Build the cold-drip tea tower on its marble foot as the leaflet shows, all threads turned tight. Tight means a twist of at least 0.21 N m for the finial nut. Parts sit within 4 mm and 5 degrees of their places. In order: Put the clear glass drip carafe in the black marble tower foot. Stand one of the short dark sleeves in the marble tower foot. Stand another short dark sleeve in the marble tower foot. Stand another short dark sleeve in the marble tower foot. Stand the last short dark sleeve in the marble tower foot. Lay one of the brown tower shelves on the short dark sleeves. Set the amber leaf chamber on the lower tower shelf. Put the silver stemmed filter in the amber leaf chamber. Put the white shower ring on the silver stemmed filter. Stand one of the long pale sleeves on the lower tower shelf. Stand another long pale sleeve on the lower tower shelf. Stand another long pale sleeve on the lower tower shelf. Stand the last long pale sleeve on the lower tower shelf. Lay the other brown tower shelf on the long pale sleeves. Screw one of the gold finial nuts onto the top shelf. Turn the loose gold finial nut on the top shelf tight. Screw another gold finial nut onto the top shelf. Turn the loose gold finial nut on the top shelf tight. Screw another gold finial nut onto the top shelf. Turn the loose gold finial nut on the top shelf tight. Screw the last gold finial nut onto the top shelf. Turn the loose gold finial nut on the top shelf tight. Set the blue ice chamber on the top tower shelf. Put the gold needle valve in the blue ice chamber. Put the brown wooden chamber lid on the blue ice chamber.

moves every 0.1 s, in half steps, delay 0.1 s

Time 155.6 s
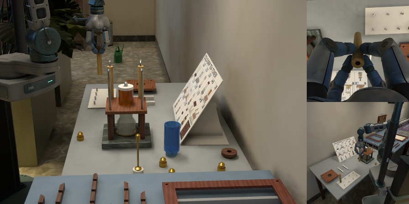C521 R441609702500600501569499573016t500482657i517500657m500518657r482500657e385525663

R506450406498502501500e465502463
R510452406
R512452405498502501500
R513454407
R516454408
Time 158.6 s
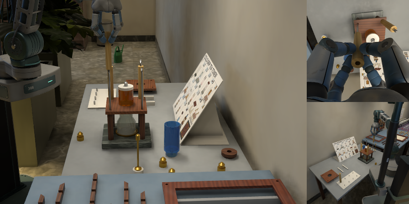C521 R462579617500600500572500569016t500482657i517500657m500518657r482500657e395528642

R500510500i482498490r518498490
R500508500i482498490r518498490
R499508498i482498490r518498490
R500510500i482498490r518498490
R500510500i482498490r518498491
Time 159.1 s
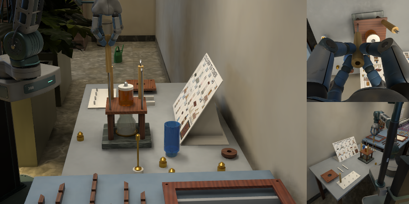C521 R462581617500600500572500569016t500482657i517500657m500518657r482500657e395528642

R500508500i482498490r518498491
Ri482498490r518498491
R500502500i482498490r518498490
Ri482498490r518498490
Ri482498490r518498490
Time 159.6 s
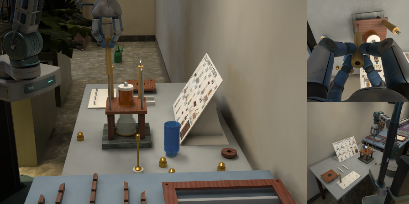C521 R462583617500600500572500569016t500482657i517500657m500518657r482500657e395528642

R500502500i482498490r518498490
R500522500i482498490r518498490
R500546500i482498490r518498490
R498570501i482498490r518498490
R498586501i482498489r518498490
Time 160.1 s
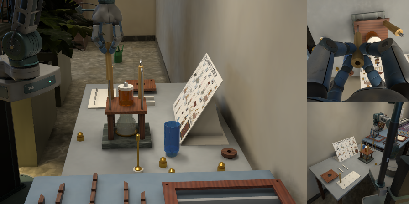C521 R462590617500600500572500569016t500482657i517500657m500518657r482500657e394528641

R500594500500500500500i482498489r518498490
R500592500i482498490r518498490
R500580500i482498490r518498490
R500564500i482498490r518498490
R500548500i482497490r518497490
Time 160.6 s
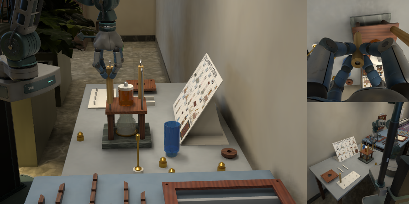C521 R462613617500600500572500569016t500482657i517500656m500518657r482500657e396529640

R500532500i482497490r518497490
R500516500i482497490r518497490
Ri482497490r518497490
R500504500i482497490r518497490
Ri482497490r518497490
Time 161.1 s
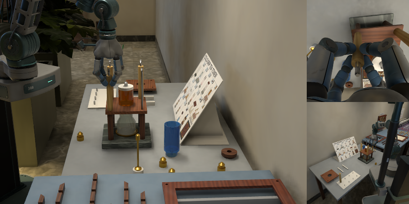C521 R462618617500600500572500569016t500482657i517500656m500518657r482500657e397529639

Rt500509496i486498493m500486493r514498493
Rt500503499i495499498m500495498r505499498
R500502500t500499500i501500500m500501500r499500500
Rt500497500i503500500m500503500r497500500
Rt500495500i505500500m500505500r495500500
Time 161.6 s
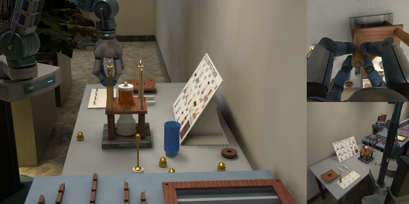C521 R462618617500600500572500569019t500481657i519500657m500519657r481500657e397529639

Rt500489500i511500500m500512500r489500500
Rm500510500
hold
R500492500t500493500i508500500m500507500r493500500
R500472500t500493500i508500500m500508500r492500500
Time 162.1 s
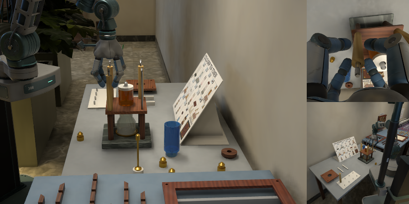C521 R462619617500600500572500569042t500470657i530500657m500530657r470500657e397529639

R500452500
R498438501
R501438509
R504446530
R507454556
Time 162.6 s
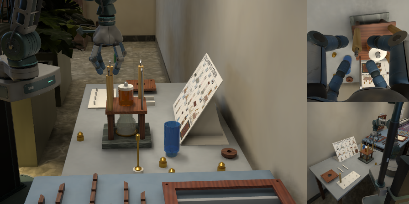C521 R462605619501600500573500569055t500463657i537500657m500537657r463500657e394528641

R505460580
R502464596
R499474602
R495484607
R491492607
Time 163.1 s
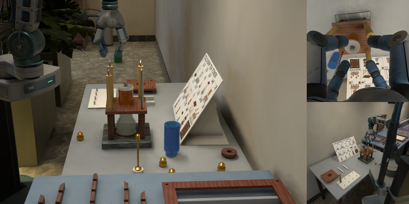C521 R462596642501600500573500569056t500463657i537500657m500538657r463500657e391526649

R488498607
R484508604
R481516603
R481522603
R480526602
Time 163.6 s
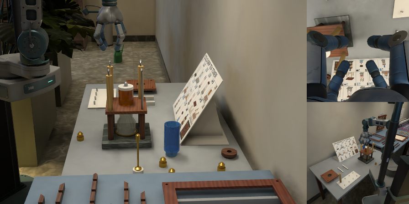C521 R458597670500600499573500569056t500463657i537500657m500538657r463500657e388525656

R479530600
R478532598
R479536600
R479540600
R480540597
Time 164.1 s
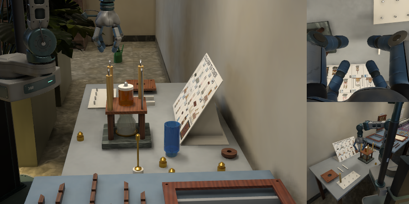C521 R453606697500600499573500569056t500463657i537500657m500538657r463500657e390525663

R482540596
R483542598
R485542597
R486542596
R487542598
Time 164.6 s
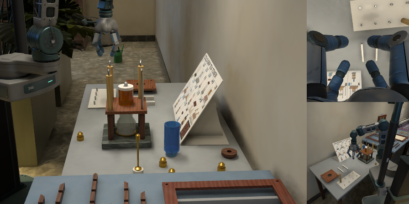C521 R448618723500600499573501569056t500463657i537500657m500538657r463500657e398526676

R490542598
R492542597e535518572
R494542596e533522573
R494542596
R496542597
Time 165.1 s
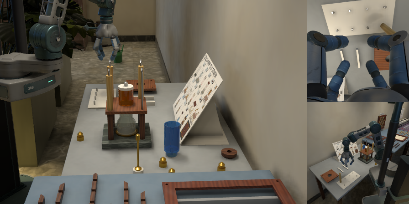C521 R445629750500600499573501569056t500463657i537500657m500538657r463500657e408530696

R498542592
R500538579
R501532562
R503528545
R502524527
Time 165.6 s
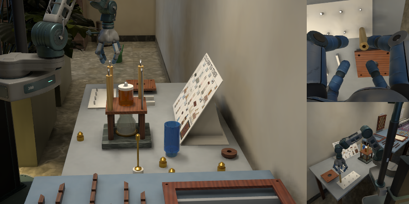C521 R445639771500600499572501569056t500463657i537500657m500538657r463500657e413537716

R502512511
R501502502
hold
hold
R499516498t500507500i493500500m500492500r507500500
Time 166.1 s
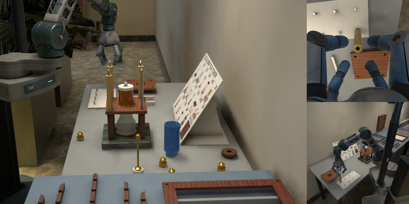C521 R445642773500600500572500569056t500463657i537500657m500538657r463500657e414539720

R499534498t500511500i489500500m500489500r511500500
R500544500t500511500i489500500m500489500r511500500
R500542500t500511500i489500500m500488500r511500500
R499536498t500511500i489500500m500488500r511500500
R500528500t500501500i499500500m500498500r501500500
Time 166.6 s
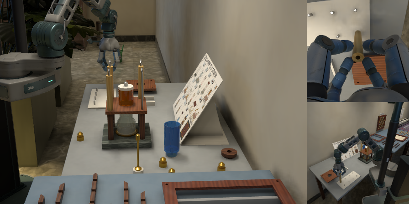C521 R445651773500600500572500569028t500477657i525500657m500524657r475500657e416542723

R500516500t500505498i492500497m500492497r508500497
Rt500500501i495500500m500496500r505500500
Rt500499501i497500501r504500501
Rt500499500i501500500m500501500r499500500
Rt500505497i494500496m500493496r506500496
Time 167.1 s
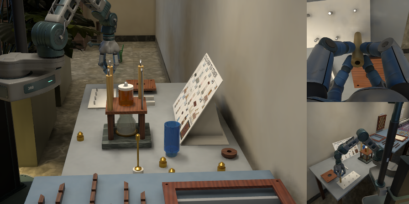C521 R445654773500600500572500569020t500479658i519500658m500518658r481500658e416544724

Rt500511495i486500492m500486492r514500492
Rt500512494i483500491m500483491r517500491
Rr515500492
Rt500510495i485500492
hold
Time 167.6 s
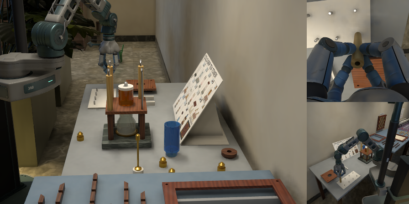C521 R445654773500600500572500569015t500482656i517500656m500516656r483500656e416544724

hold
R500476500
R501452497
R503444489
R508448474
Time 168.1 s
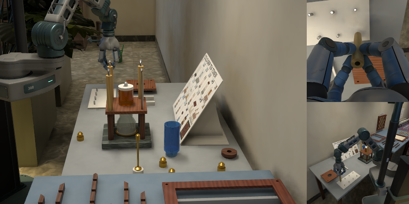C521 R445647773500600500572500569015t500482656i517500656m500516656r483500656e415541722

R518452451
R525450428
R529450414
R529450411
R529452407
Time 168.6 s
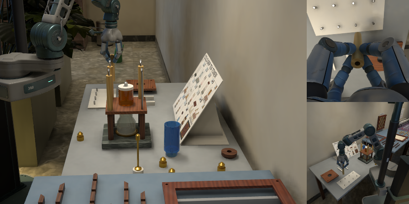C521 R451634756500600501572499569015t500482656i517500656m500516656r483500656e413534707

R528450405
R528450405
R527450408
R525450407
R525450407
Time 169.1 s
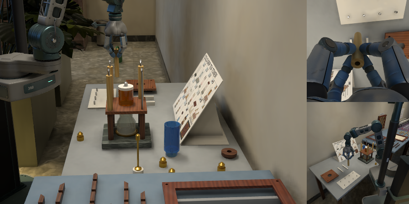C521 R458621731500600501572499569015t500482656i517500656m500516656r483500656e409529688

R525448407
R525446407
R523446408
R520448407
R521448409
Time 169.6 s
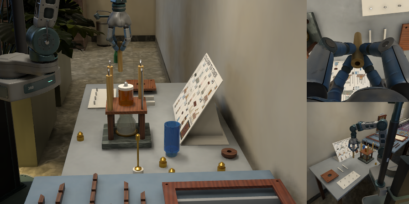C521 R465607706500600501572499569015t500482656i517500656m500516656r483500656e403526673

R523448408
R523446408
R522448406
R522450406
R524452405
